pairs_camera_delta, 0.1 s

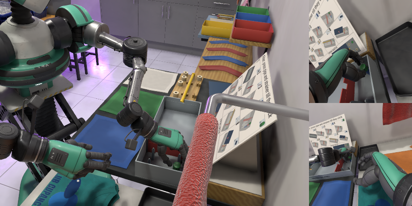R -153 133 648, 40 15 90, 83 35 -43, 50, tips 15 14 125, 24 79 126, 6 79 125, -10 40 66, -21 39 60. L 67 190 772, 21 82 53, -97 11 21, 25, tips 15 -28 124, 25 -69 126, 7 -68 126, -10 -43 57, -21 -41 51. Base. Camera 664, 4 -82 -57

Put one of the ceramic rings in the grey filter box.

R: position x=+0 y=+0 z=+0 thumb thumb_x=+0 thumb_y=+0 thumb_z=+0 index index_x=-1 index_y=+0 index_z=+0 middle middle_x=+0 middle_y=+0 middle_z=+0 ring ring_x=+0 ring_y=+0 ring_z=+0 little little_x=+0 little_y=+0 little_z=+0 | L: position x=+1 y=-10 z=-6 grip=+1 thumb thumb_x=+0 thumb_y=+0 thumb_z=+0 index index_x=-1 index_y=+1 index_z=-1 middle middle_x=+0 middle_y=+0 middle_z=-1 ring ring_x=+0 ring_y=+0 ring_z=+3 little little_x=+0 little_y=+1 little_z=+1 | base forward=+0 left=+0 turn_left=+0.0
